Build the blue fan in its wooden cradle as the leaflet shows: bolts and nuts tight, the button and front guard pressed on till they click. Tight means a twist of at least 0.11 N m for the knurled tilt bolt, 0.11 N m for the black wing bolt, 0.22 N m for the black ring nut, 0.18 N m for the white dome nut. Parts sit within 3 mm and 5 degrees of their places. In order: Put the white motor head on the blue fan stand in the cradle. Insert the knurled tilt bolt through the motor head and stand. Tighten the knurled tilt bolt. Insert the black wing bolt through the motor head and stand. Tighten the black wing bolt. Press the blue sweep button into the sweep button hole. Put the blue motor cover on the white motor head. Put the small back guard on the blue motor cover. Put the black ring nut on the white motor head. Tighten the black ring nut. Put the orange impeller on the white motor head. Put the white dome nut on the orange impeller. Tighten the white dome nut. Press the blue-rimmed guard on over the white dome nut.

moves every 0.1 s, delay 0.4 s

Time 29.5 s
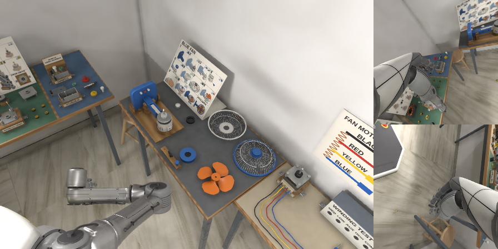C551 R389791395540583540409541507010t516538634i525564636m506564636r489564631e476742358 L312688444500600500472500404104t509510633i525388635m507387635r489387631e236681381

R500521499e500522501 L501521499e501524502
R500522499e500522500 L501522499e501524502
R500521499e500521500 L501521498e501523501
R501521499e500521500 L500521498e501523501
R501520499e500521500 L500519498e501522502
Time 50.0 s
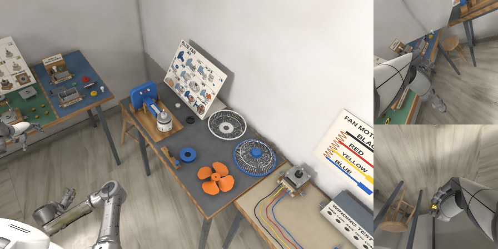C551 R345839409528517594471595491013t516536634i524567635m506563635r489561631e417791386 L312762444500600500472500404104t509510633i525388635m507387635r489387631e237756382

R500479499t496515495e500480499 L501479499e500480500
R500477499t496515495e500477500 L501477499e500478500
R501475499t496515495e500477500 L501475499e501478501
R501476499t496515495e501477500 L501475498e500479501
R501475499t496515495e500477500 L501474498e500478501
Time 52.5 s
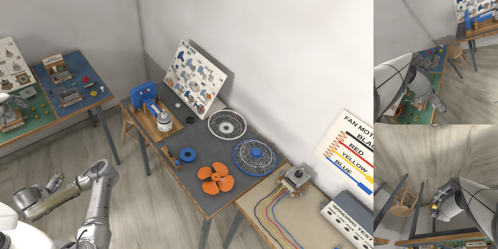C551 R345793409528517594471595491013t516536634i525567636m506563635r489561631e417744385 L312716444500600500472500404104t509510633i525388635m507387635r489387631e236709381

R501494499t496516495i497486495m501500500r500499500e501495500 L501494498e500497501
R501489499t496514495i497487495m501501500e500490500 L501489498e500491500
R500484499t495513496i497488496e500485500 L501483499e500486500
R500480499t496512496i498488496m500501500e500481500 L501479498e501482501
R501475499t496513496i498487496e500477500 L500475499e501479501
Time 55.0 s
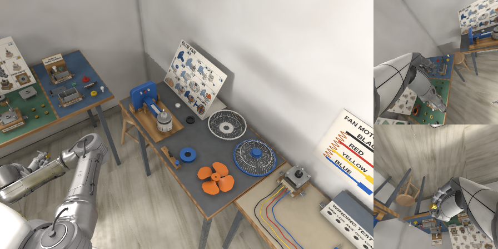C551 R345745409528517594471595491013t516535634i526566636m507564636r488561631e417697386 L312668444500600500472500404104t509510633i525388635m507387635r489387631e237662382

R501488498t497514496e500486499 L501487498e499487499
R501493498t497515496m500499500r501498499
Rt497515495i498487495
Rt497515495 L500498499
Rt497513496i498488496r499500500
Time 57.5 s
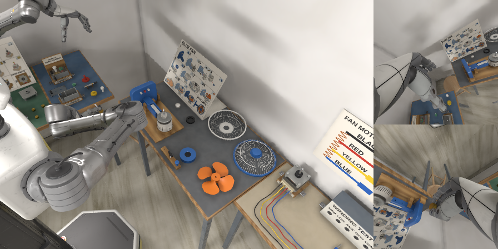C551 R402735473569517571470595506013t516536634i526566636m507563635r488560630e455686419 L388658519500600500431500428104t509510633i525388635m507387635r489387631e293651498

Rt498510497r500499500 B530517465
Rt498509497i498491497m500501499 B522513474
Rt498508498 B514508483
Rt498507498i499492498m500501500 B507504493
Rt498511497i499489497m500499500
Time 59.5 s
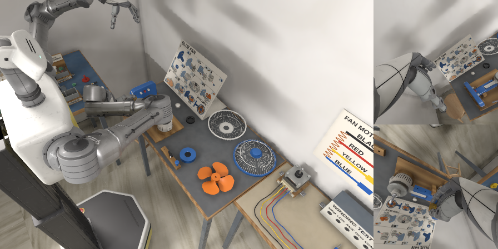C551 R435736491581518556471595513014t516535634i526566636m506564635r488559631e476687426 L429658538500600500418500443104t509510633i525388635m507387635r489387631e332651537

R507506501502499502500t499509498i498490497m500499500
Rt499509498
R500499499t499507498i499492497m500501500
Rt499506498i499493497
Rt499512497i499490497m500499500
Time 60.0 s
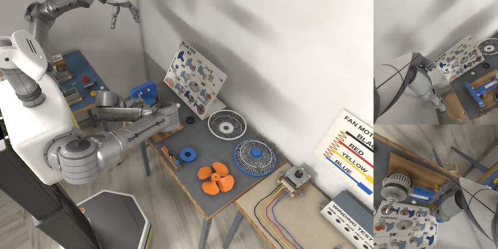C551 R443744493580521557463591519012t516535634i525567636m506562635r488558631e482690420 L430658538500600500418500443104t509510633i525388635m507387635r489387631e332651537

Rt500520493i498486495m500497499r500498499
Rt501525491i497483494m500496498
Rt501524491
Rt500524491i497481493m500495498
Rt500524491
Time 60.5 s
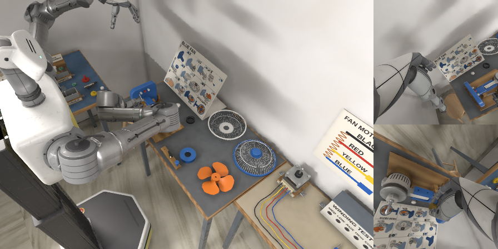C551 R443744494579521557462591519012t516536634i526567636m506562635r488557631e483690420 L430658538500600500418500443104t509510633i525388635m507387635r489387631e332651537

Rt500524491
Rt500524491
Rt500524491
Rt500524491
Rt501524491i496481493
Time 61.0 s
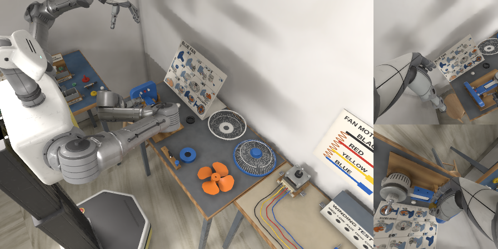C551 R443744494579521557462591519011t516537634i526566636m507561635r488556630e483690420 L430658538500600500418500443104t509510633i525388635m507387635r489387631e332651537

R499499498t501524491m500496499
Rt501524491
Rt501524491
R500499498t501524491
Rt501524491
R500500498501502501500t500523492m499497499
R499503495502508508500t500522492i497482493
R498507493502515516500t500521493m500498499
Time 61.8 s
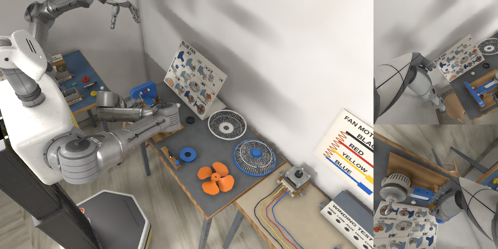C551 R443744493579521557462591519011t516537634i525567636m507561635r488556630e483690420 L430658538500600500418500443104t509510633i525388635m507387635r489387631e332651537

R499508492503519521500t500520493i497482494
R500507493504521523500t500520493
R501505494504521524500t500519493i498483494
R501504495504521524500t500519493
R500504495503521523500t500519493
R501505495503521523500t500519494
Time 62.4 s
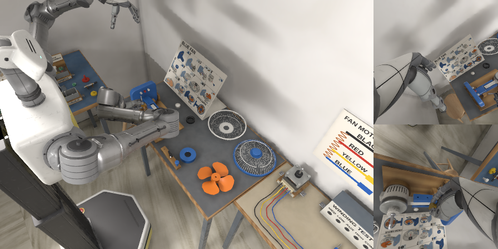C551 R443748491583538540448579532011t516537634i525567636m507561635r488556630e483700414 L430658538500600500418500443104t509510633i525388635m507387635r489387631e332651537

R502505495504521523500t500519494
R502505494504522523500t500519494m500499500
R502505494504522523500t500519494
R503506493504521524500t500519494
R504507492504521524500t500519493m500498499
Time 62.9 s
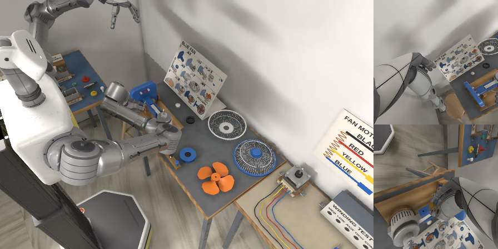C551 R443752487570571513437551558011t516536634i526566636m507561635r488556630e483713404 L430658538500600500418500443104t509510633i525388635m507387635r489387631e332651537

R504509492504521522500t500519493
R506514495503516517500t500519493
R507519497502511512500t500519494
R507517500t500519494
R505512501t500519494
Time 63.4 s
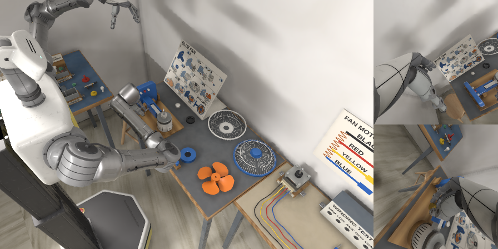C551 R443757484535594498450521584011t516536634i526566636m507561635r488556630e480727391 L430658538500600500418500443104t509510633i525388635m507387635r489387631e332651537

R503506501500500500500t500519494
Rt500519494
Rt500519494m500499500
Rt500519494
Rt500519493
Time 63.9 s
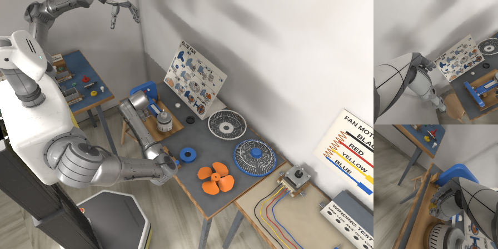C551 R445765484521598496459513590011t516536635i526566636m507561635r488556630e478732385 L430658538500600500418500443104t509510633i525388635m507387635r489387631e332651537

Rt500519493
R500499499t500519493
R501499500t500519493
R502499501t500519493
R502499501t500519493i496483493
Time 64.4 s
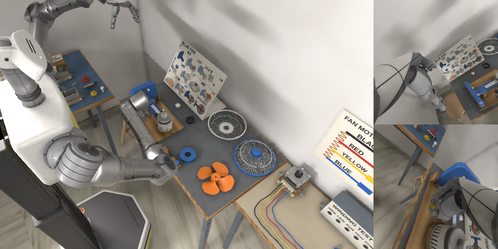C551 R445765484521598495459513590011t516536635i526566636m507562635r488556630e478732385 L430658538500600500418500443104t509510633i525388635m507387635r489387631e332651537

Rt500519493
R501499500t501519493
R502499500t501519494i498483494
R502499500t501519494
R501499500t500519494
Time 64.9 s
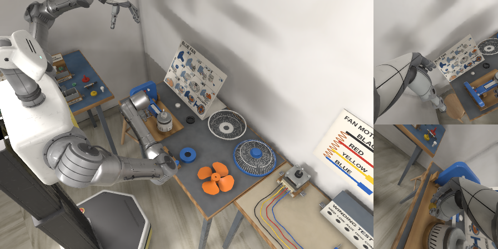C551 R446765485521598495459513590011t516536634i525566636m507561635r488556630e478731385 L430658538500600500418500443104t509510633i525388635m507387635r489387631e332651537

R501499500t500519494
R501498500t501519494
R502498500t501519493
R502499500t501519493
Rt501519493
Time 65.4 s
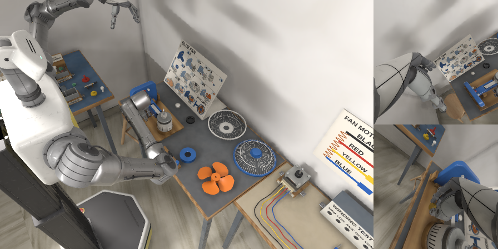C551 R447765485521598495459513590011t516536634i526566636m507561635r488556630e478731386 L430658538500600500418500443104t509510633i525388635m507387635r489387631e332651537

R501499499t501518493i497482493
Rt501518494
R500499499t501518494
Rt501519494
Rt501519494
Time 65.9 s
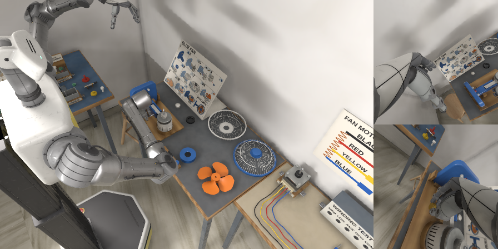C551 R448765486521598495459513590011t516536634i526566636m507562635r488556630e479730386 L430658538500600500418500443104t509510633i525388635m507387635r489387631e332651537

R500499499t501519494
R501499500t501519494
R502499500t501519494
R503499501t501519494
R503499501t501519494
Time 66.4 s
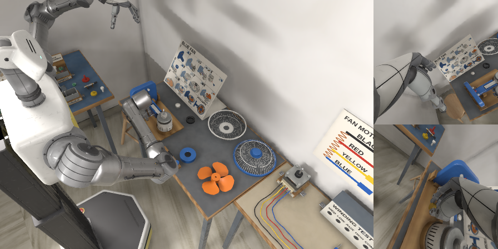C551 R448765486521598495459513590011t516536634i526566636m507561635r488556630e479730386 L430658538500600500418500443104t509510633i525388635m507387635r489387631e332651537

R503499501t501519494
R503499501t501519494
R503499501t501519494
R502499500t501519494
R501499500t501519494
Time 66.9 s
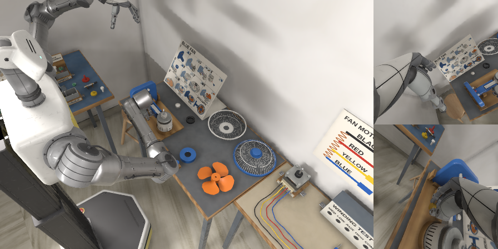C551 R449765487521598495459513590011t516536635i526566636m507561635r488556630e479730387 L430658538500600500418500443104t509510633i525388635m507387635r489387631e332651537

Rt501519494
Rt502519494
Rt502519494
Rt501515496i497487496
Rt500505499i499496499m500499500
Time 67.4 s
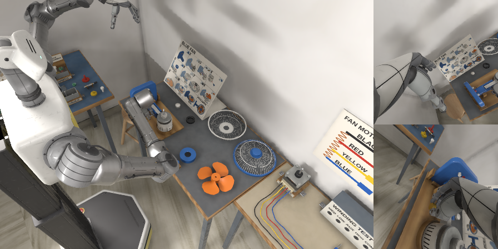C551 R450765488521598495459513590011t516536635i526566636m507561635r488556630e479729387 L430658538500600500418500443104t509510633i525388635m507387635r489387631e332651537

Rt500499500i500501500m500501500
Rr500501500
Rt500499500m500502500r500502500
Ri500501500
Rt500497500i500503500m500504500r500504500
Rt499495499i500506499m500508500r500509501
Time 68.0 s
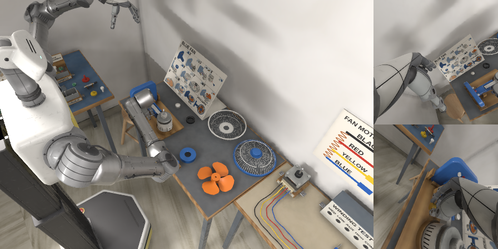C551 R450765488521598495459513590014t516534635i526568636m507562635r488556630e479729387 L430658538500600500418500443104t509510633i525388635m507387635r489387631e332651537

Rt499494499i499505499m500509500r500511501
Ri499502500
Rt500499500i499500500r500511501
Rr500511501
R500498499t500499500i499501500m500501500r501511501
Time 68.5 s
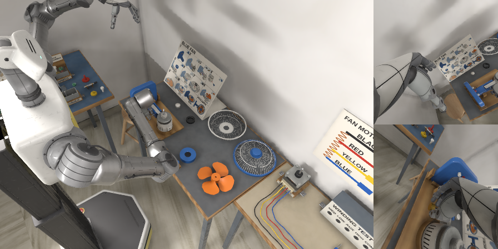C551 R450765488521598496459513590025t515530634i526573635m507570635r488564630e479729387 L430658538500600500418500443104t509510633i525388635m507387635r489387631e332651537

R498492498t500497500i500503500m500503500r500511500
R495485498500500499500t500499500i500501500m500501500r500507500
R492485496499496494500t499497500i500504500m500504500r500504500
R490491495498491488500r500498500
R490496495496486481500r500497500
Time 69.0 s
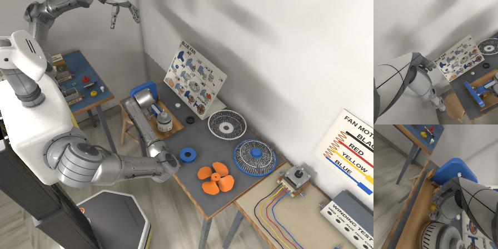C551 R450764488521598496459513590030t515527634i525574636m507574635r489579631e480729387 L430658538500600500418500443104t509510633i525388635m507387635r489387631e332651537

R491500495495483477500
R493501495495481475500t500499500r500498500
R494503495495481476500
R493503495495481476500
R493504494495481476500
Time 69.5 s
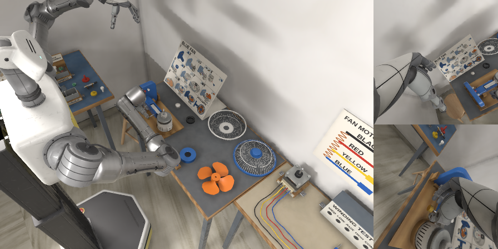C551 R447760486545589497449528581037t514524634i525578636m507578636r489579631e481723394 L429658538500600500418500443104t509510633i525388635m507387635r489387631e332651537

R494505493495481476500
R494506493495482476500
R495508494495482476500
R496509494495481475500
R498510495495481476500
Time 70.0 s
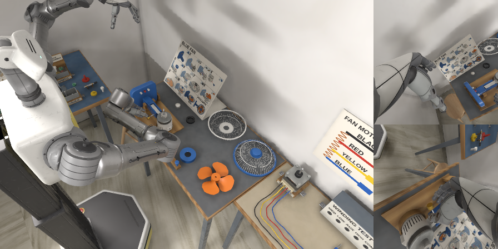C551 R445761484578562512444559558037t514524634i525578636m507578636r489578631e481714404 L430658538500600500418500443104t509510633i525388635m507387635r489387631e332651537

R499510495495482476500e491495512
R500510496495482476500e489509501
R500509496495482477500e489520492
R500508495496485480500e491521489
R500507496497489485500e494516490
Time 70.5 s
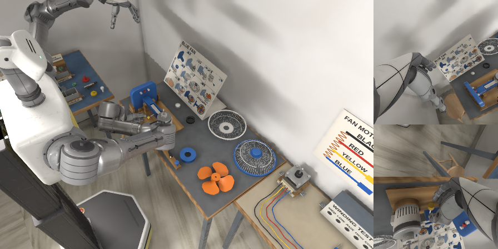C551 R444765483589526537461585535037t514524634i525578636m507578636r489578631e478709412 L430658538500600500418500443104t509510633i525388635m507387635r489387631e332651537

R500505497498493491500e496511493
R500503498499495494500e498507495
hold
hold
hold
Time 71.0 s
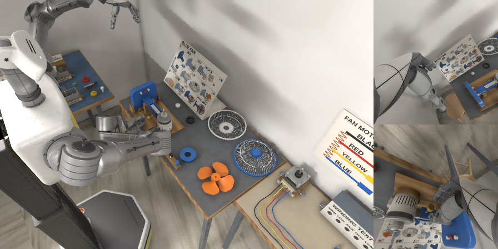C551 R444768483582502557483596522038t514524634i525578636m507578636r489578631e474717408 L430658538500600500418500443104t509510633i525388635m507387635r489387631e332651537

R505502503503500497500e496507496
R511504506505500493500e494512492
R512503507e495511491
R510500505e499506494
R506498503e500503497
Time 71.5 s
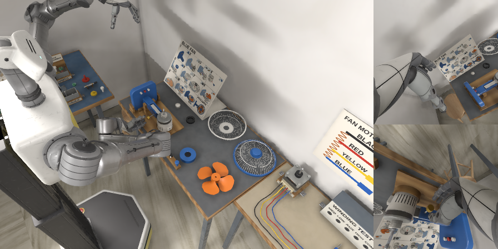C551 R445768484581498558486596522038t514524634i525578636m507578636r489578631e473719407 L430658538500600500418500443104t509510633i525388635m507387635r489387631e332651537

R502499500
hold
R500500499501500499500t500502500i500498500m500498500r500499500
Rt501505500i500494500m500495500r500495500
Rt501508500i500491500m500492500r500492500
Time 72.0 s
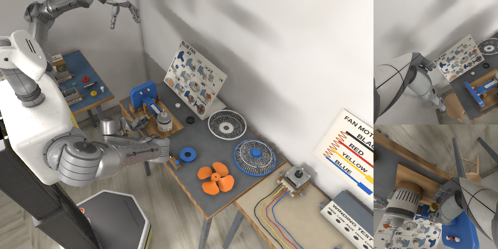C551 R449769486581493558490596525037t514524634i525578636m507577635r489578631e473723404 L429658538500600500418500443104t509510633i525388635m507387635r489387631e332651537

Rt502510500i500490500m500490500r500490500
R500498499500500500500t501509500i500494500m500494500r500495500
Rt500503500i500494500m500495500r500495500
Rt500501499i500498499m500499499r500494500
Rt500508497i499494498m500497498r500494500
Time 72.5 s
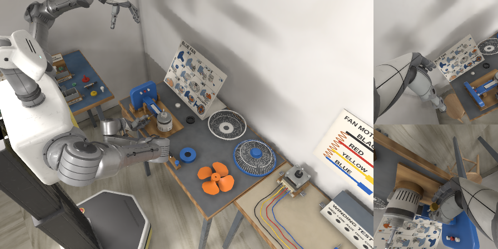C551 R449769487581492558491596526021t515531634i525569636m507569636r489570631e472723404 L430658538500600500418500443104t509510633i525388635m507387635r489387631e332651537

Rt501515495i499493497m499496498
R499499498t501514496
Rt500510497i499494498m500496499r500498500
R499497498498500503500t500509498
R500496499496500505500t500509497
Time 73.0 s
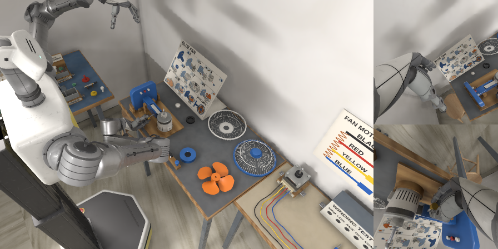C551 R449769487581492558491596526015t516535634i525566635m507566635r489562631e472723404 L430658538500600500418500443104t509510633i525388635m507387635r489387631e332651537

R500496499497500505500t500509497
R500497499498500503500t500510497
Rt500510497
R500498499t500509497
Rt500509497
